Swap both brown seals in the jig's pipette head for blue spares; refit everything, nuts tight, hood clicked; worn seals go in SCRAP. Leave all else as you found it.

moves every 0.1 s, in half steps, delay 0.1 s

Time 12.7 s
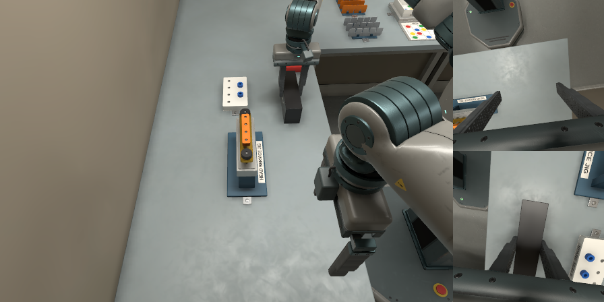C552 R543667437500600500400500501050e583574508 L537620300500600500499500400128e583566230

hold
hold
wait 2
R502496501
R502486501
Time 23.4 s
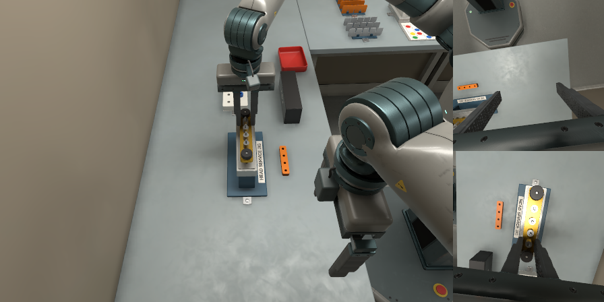C552 R505646387500600500400500501014e553561455 L537620300500600500499500400128e584566230

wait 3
R502462501
R502426501
R502386501
R503368506e527448492
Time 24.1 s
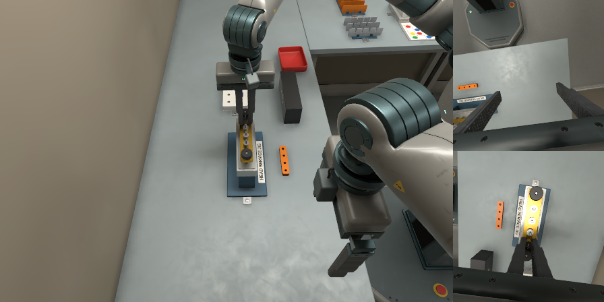C552 R505642387500600500400500501014e554560455 L537620300500600500499500400128e584566230

R499372531e529454509
R492394564e529468530
R487446600e524492556
R482480625e524508572
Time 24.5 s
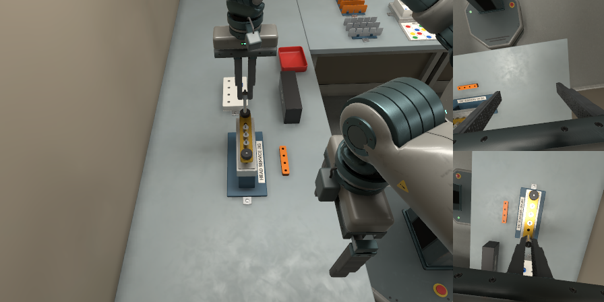C552 R505622391499600500400499501014e559552457 L537620300500600500499500400128e584566230

R481498635e524518581
R482500638e525522580
R482498638e525522575
R482500641e525524571
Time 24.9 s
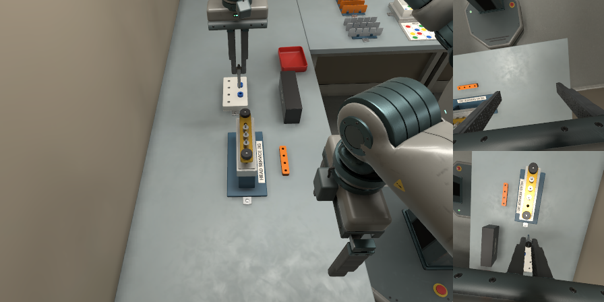C552 R501620411500600500400500501014e564553470 L537620300500600500499500400128e583566230

R481502640e525526566
R481506640e523530563
R483520636e520534559
R483534632e518538555
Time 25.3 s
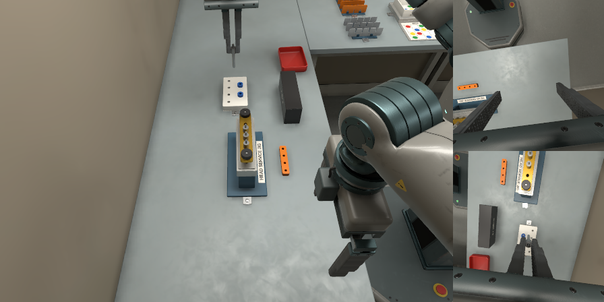C552 R498620434500600500400500501014e569557482 L537620300500600500499500400128e584566230

R484556621e513544551
R485576608e509550546
R489598587e503556540
R493614567e498560533
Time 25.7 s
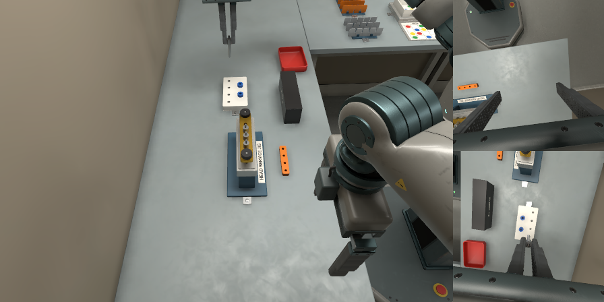C552 R494630457500600500400500501014e572566494 L537620300500600500499500400128e584566230

R497618544
R500614525
R501598510
R501576503
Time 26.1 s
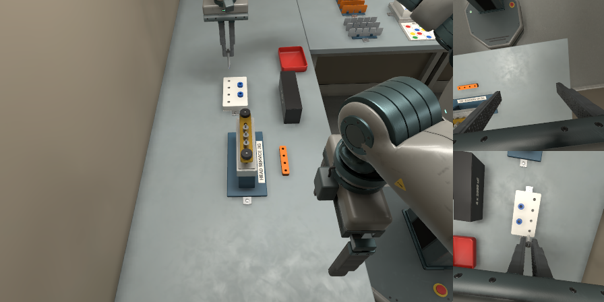C552 R493648464500600500400500501014e572573497 L537620300500600500499500400128e584566230

R502546501
hold
hold
hold
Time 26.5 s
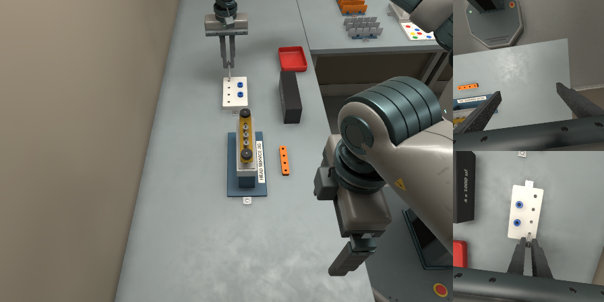C552 R493658465500600500400500501014e571578498 L537620300500600500499500400128e584566230

hold
hold
R501498498
R502498496
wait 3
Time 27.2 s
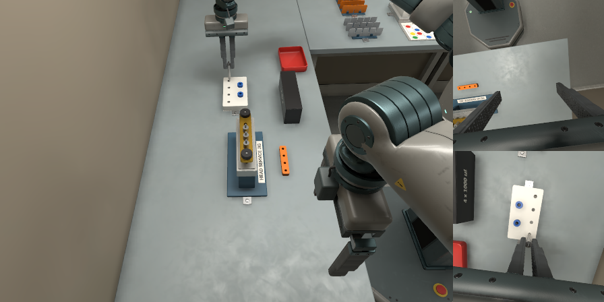C552 R493658464500600500400500501014e571578498 L537620300500600500499500400128e584566230

hold
R500500496
R497508494
R497524494
R499538497
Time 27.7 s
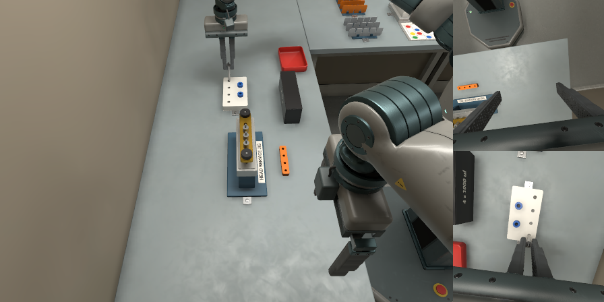C552 R493659464500600500400500501014e571579498 L537620300500600500499500400128e584566230

R503532499
R503518499
hold
hold
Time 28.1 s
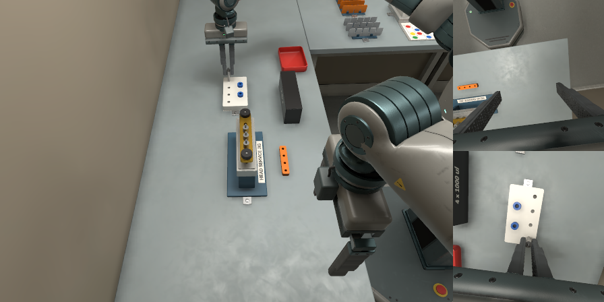C552 R493664463500600500400500501014e570581498 L537620300500600500499500400128e584566230

hold
R502498501500500500515
hold
hold
hold
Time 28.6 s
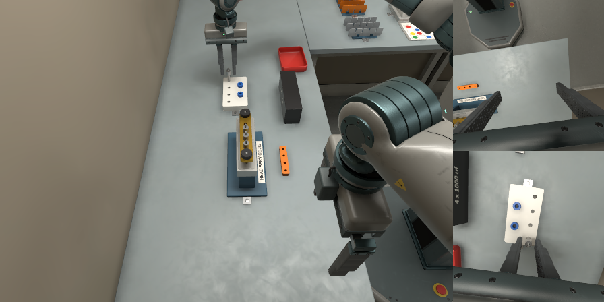C552 R493664463500600500400500501029e569581498 L537620300500600500499500400128e584566230

hold
R503494499
R503486499
R503456499e500476491
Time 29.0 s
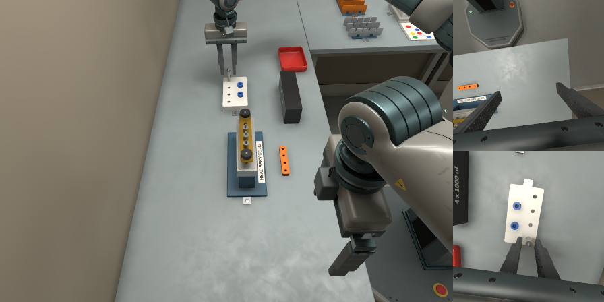C552 R493664463500600500400500501029e570581498 L537620300500600500499500400128e584566230

R501424498
R503392490
R506376476
R512382445
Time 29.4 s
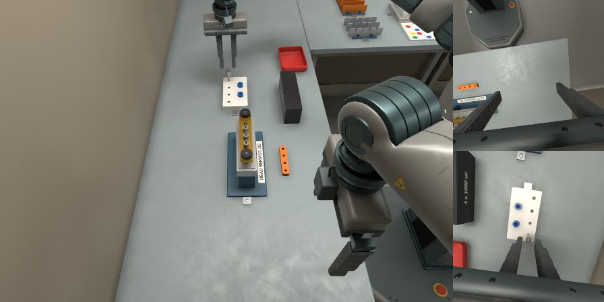C552 R493652463500600500400500501029e571574496 L537620300500600500499500400128e584566230

R515402415
R519434385e479456447
R522462368e472462439
R524484360e467468434
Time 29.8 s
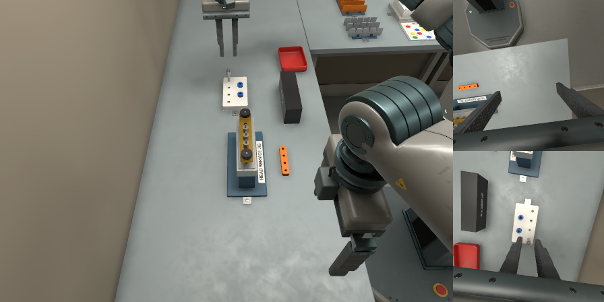C552 R494637451500600500400500501029e570568492 L537620300500600500499500400128e583566230

R525494359e464476432
R525498359e462480427
R525498359e461484422
R526498357e461486417
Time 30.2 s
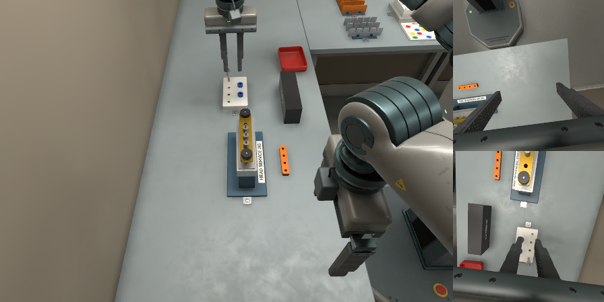C552 R498635428500600501400500501029e565562481 L537620300500600500499500400128e583566230

R523498358e461488413
R524498356e462488406
R525502359e464492403
R523510362e465498401
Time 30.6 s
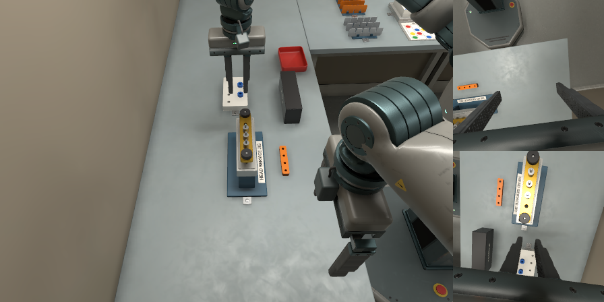C552 R501635405500600501400500501029e559559467 L537620300500600500499500400128e583566230

R522526373e467506407
R517546407e470518429
R512560445e475530459
R506550476e484528484
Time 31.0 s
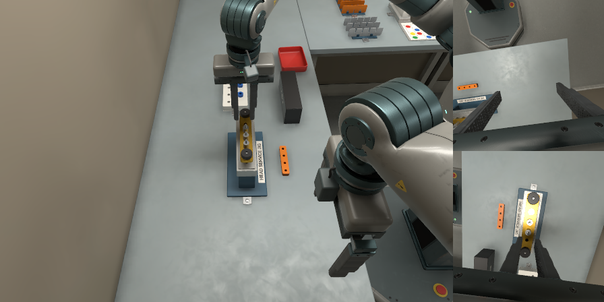C552 R504639383500600501400500501029e553559452 L537620300500600500499500400128e583566230

R504530493e489520494
Re496508498
hold
hold
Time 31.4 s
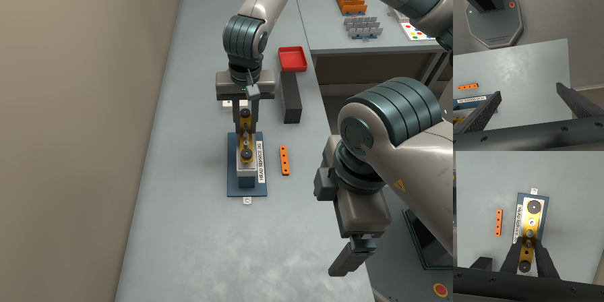C552 R505646380500600500400500501029e552562450 L537620300500600500499500400128e583566230

hold
hold
R503498504
R502498505
R502498505
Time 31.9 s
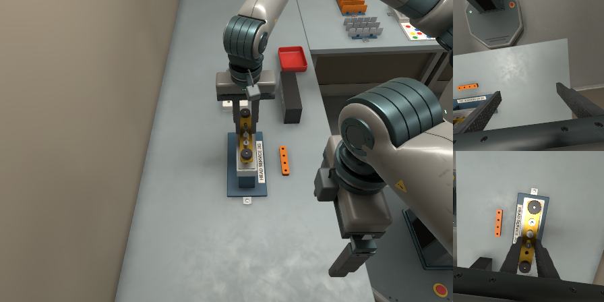C552 R505646380500600500400500501029e552562450 L537620300500600500499500400128e584566230

hold
hold
hold
R504498502500500500472
hold
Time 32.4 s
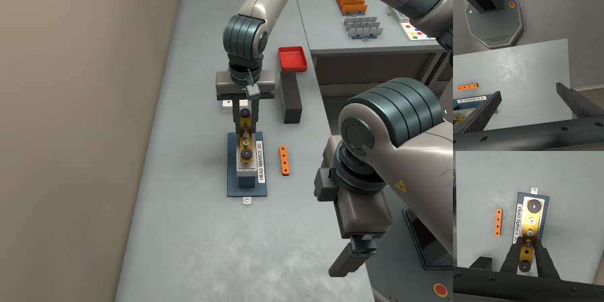C552 R505646380500600500400500501029e552562450 L537620300500600500499500400128e584566230

hold
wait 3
R502462501
R501424503
R502384501
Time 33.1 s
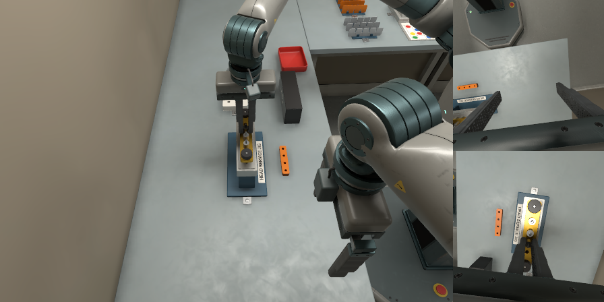C552 R505645380500600500400500501014e552562450 L537620300500600500499500400128e584566230

R502364505499500502500
R499362531e527452508
R492384561e529462530
R487446595e523486554
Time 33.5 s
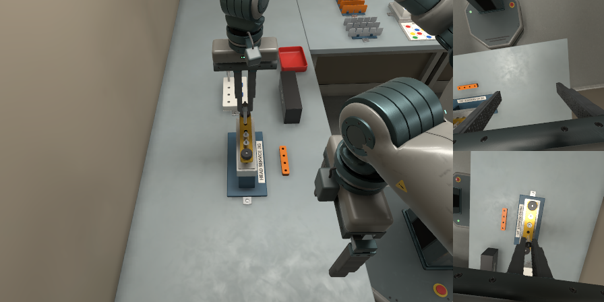C552 R505624383500600500400500501014e556554450 L537620300500600500499500400128e584566230

R481486619e520506572
R478502632e519516581
R481500635e521520582
R481498635e524520577
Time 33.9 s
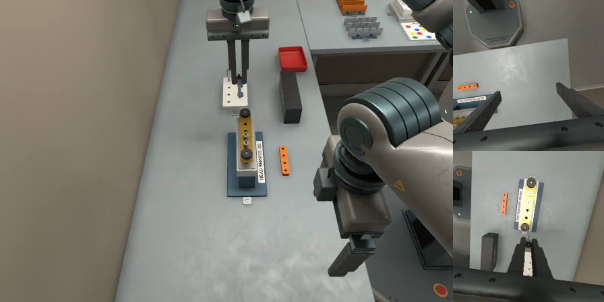C552 R501620401500600500400500501014e560553461 L537620300500600500499500400128e583566230

R481500635e524522572
R479502634e522526569
R479510634e521528566
R480522633e518532562
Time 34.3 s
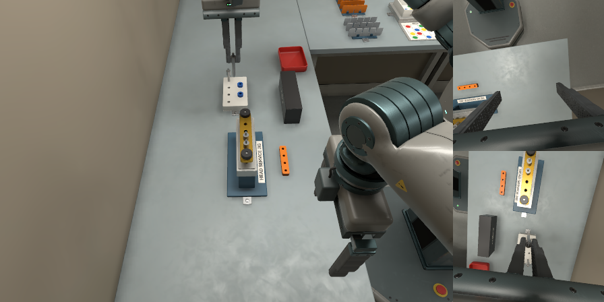C552 R497620426500600500400500501014e566557478 L537620300500600500499500400128e584566230

R481538626e517538557
R483558614e511546554
R486578602e507554549
R489600583e502556542
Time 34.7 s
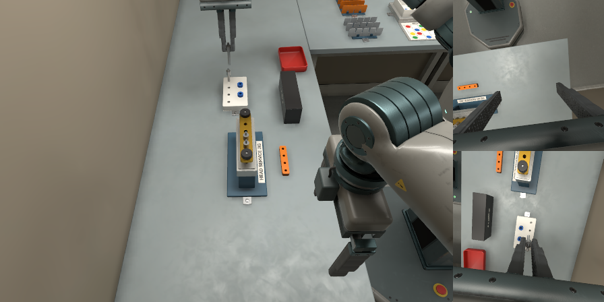C552 R494627444500600500400500501014e568562485 L537620300500600500499500400128e584566230

R493612562
R497616539
R499610522
R500594512
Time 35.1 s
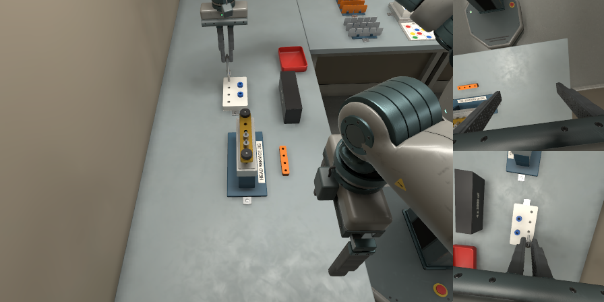C552 R493645454500600500400500501014e569571492 L537620300500600500499500400128e584566230

R501574503
R502544501
R503520499
hold
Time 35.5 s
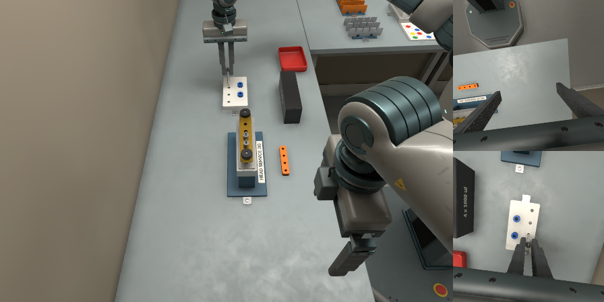C552 R492657455500600500400500501014e567578494 L537620300500600500499500400128e584566230

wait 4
R501498498
R502498496
hold
hold
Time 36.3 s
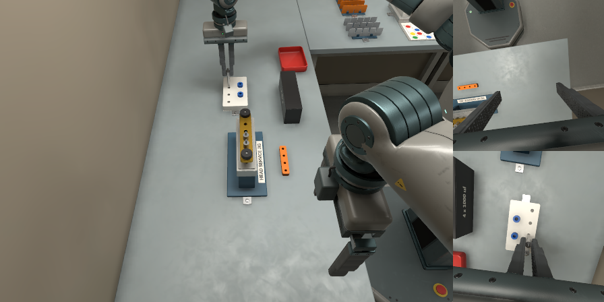C552 R492658455500600500400500501014e567578494 L537620300500600500499500400128e584566230

hold
hold
R503502499
R503508499
R503526499
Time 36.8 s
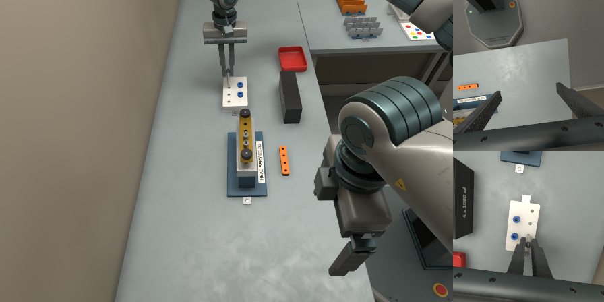C552 R493658454500600500400500501014e567578494 L537620300500600500499500400128e584566230

R502538501e491516495
R502534501
hold
hold
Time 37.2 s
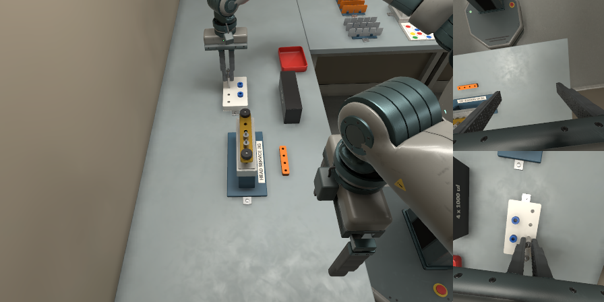C552 R492664454500600500400500501014e567580494 L537620300500600500499500400128e584566230

R503500499
hold
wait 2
R503498499500500500515
hold
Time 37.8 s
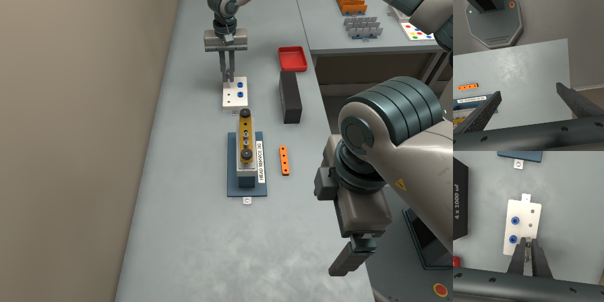C552 R493664454500600500400500501014e567580494 L537620300500600500499500400128e584566230

hold
hold
R502496501
R502494501
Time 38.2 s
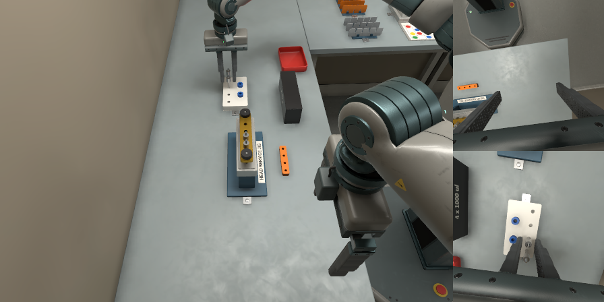C552 R493664454500600500400500501029e567580494 L537620300500600500499500400128e584566230

R500484500
R500458500
R501426498
R503396490
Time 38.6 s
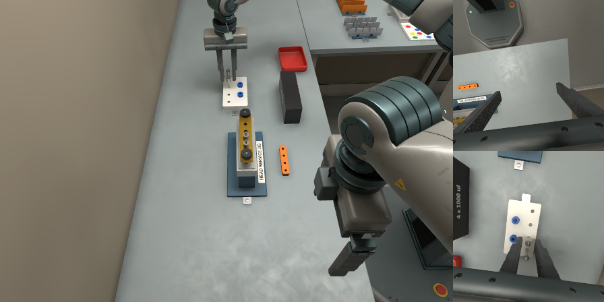C552 R492661454500600500400500501029e567578494 L537620300500600500499500400128e584566230

R507378479e505444478
R512382449e499440465
R515398419
R518432391
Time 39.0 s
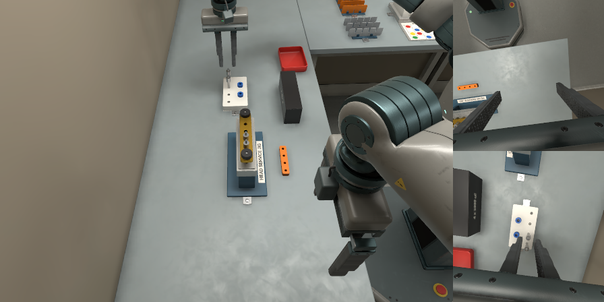C552 R493644451500600500400500501029e568571492 L537620300500600500499500400128e584566230

R521460375
R525482366
R525492363e465476426
R526496361
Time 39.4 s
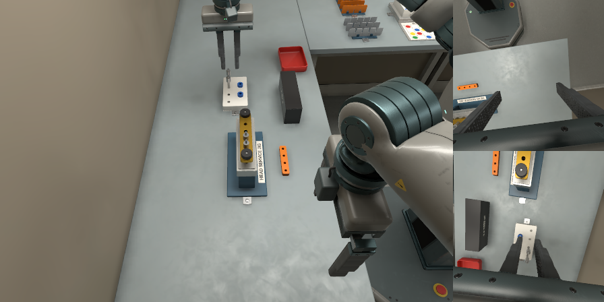C552 R496636432500600500400500501029e565565483 L537620300500600500499500400128e584566230

R524498360
R526498361
R526500361
R526498361e469488403
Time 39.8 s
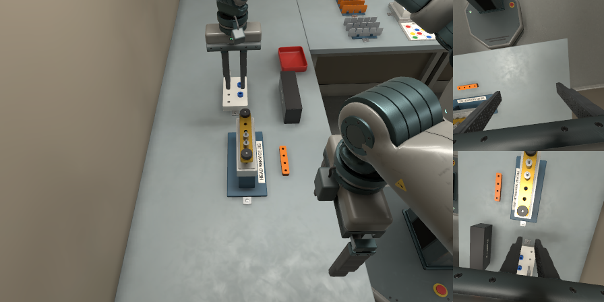C552 R499635409500600501400500501029e559561470 L537620300500600500499500400128e583566230

R526502361e470490397
R524510365e471496398
R522526375e470508404
R516548408
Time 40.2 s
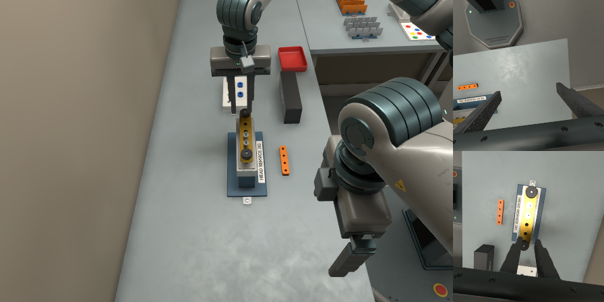C552 R503636383500600501400500501029e553559449 L537620300500600500499500400128e584566230

R511562447
R504550480
hold
hold
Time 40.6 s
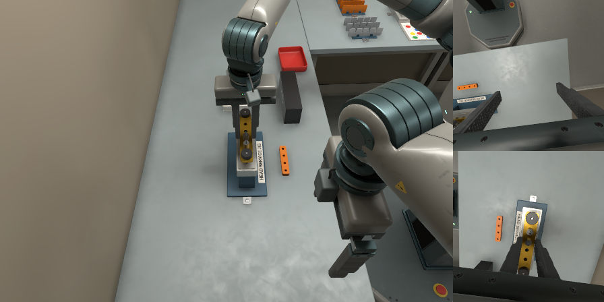C552 R505644374500600501400500501029e550562444 L537620300500600500499500400128e583566230

hold
hold
hold
hold
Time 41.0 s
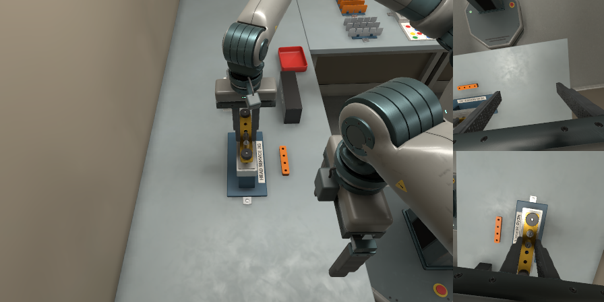C552 R505646374500600500400500501029e550563445 L537620300500600500499500400128e584566230

hold
R503498504
hold
R503500504
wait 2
R504498502500500500472
hold
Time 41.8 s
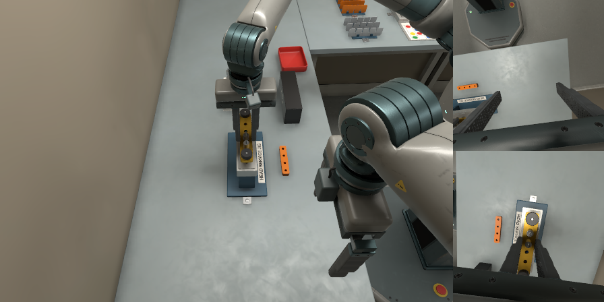C552 R505646374500600500400500501028e550563445 L537620300500600500499500400128e584566230

hold
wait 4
R504462502
R504424502
R501384503
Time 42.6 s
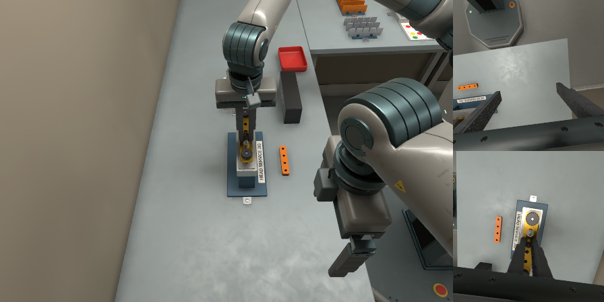C552 R505645374500600500400500501014e550563445 L537620300500600500499500400128e584566230

R501364507
R497366535e529450509
R492388569e529462534
R485448606e525486564
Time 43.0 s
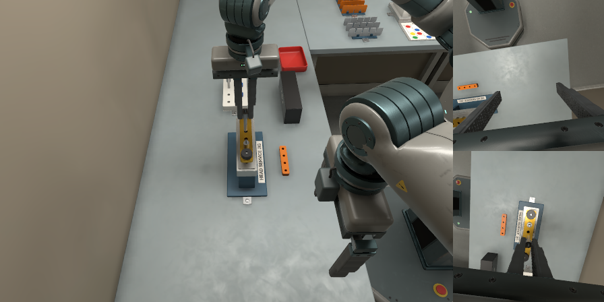C552 R504624376500600500400500501014e554555445 L537620300500600500499500400128e584566230

R479484630e520506584
R474502643e518518592
R477500647e521518591
R479500648e523520588
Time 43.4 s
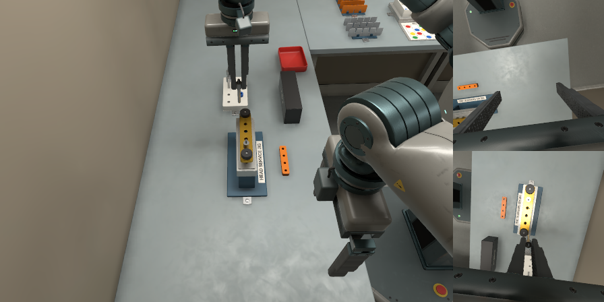C552 R501620397500600500400500501014e559553458 L537620300500600500499500400128e583566231

R479502648e525524584
R478512645e523528579
R477528642e522536573
R477550633e517544569
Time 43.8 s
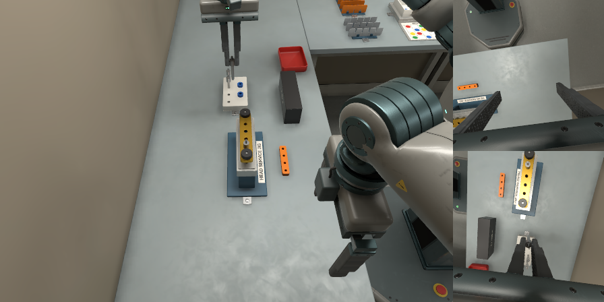C552 R497621421500600500400500501014e563557473 L537620300500600500499500400128e584566230

R481572622e511552563
R484596601e506558556
R489614578e500562546
R493624551
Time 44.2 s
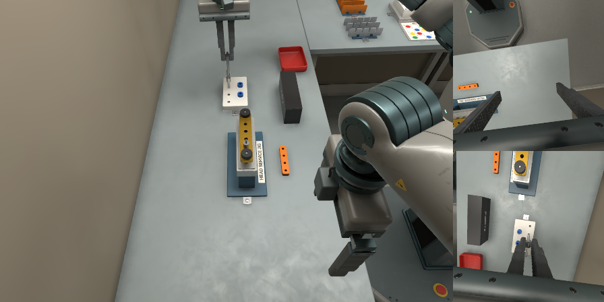C552 R493633440500600500400500501014e566564484 L537620300500600500499500400128e584566230

R497622530
R500604513
R502582505
R504550502
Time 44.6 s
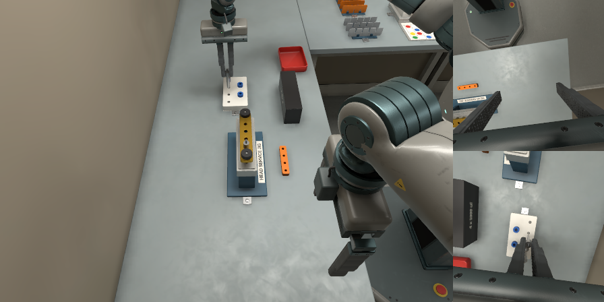C552 R492653445501600500400501501014e565574489 L537620300500600500499500400128e584566230

R504524502
hold
hold
hold
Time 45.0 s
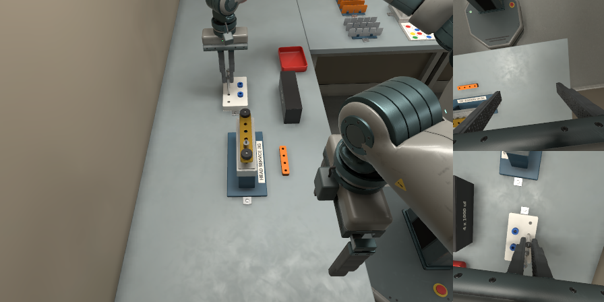C552 R492658446500600500400500501014e564577490 L537620300500600500499500400128e584566230

hold
hold
R502498496
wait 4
R503502499
R503510499
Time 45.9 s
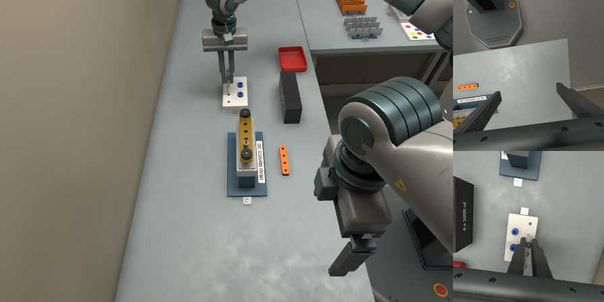C552 R492658445500600500400500501014e564577490 L537620300500600500499500400128e584566230

R502526501
R502540501
R502534501
hold
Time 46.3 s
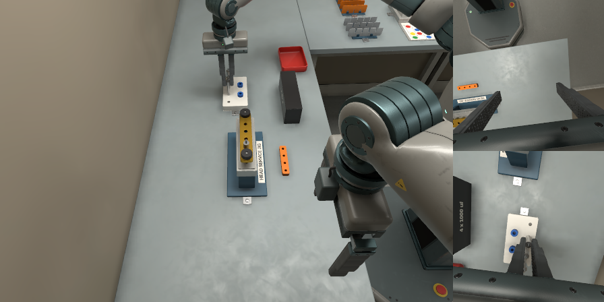C552 R492662445500600500400500501014e564579490 L537620300500600500499500400128e584566230

R503504499
hold
hold
hold
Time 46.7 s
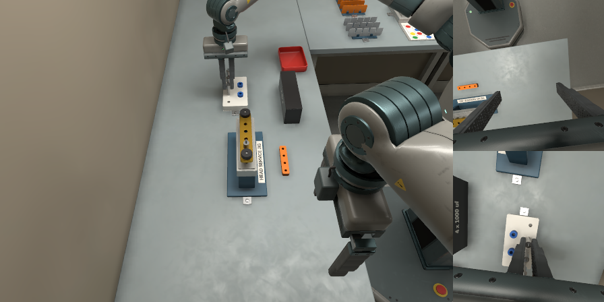C552 R492664445500600500400500501014e563581490 L537620300500600500499500400128e584566230

R502498501500500500515
hold
hold
hold
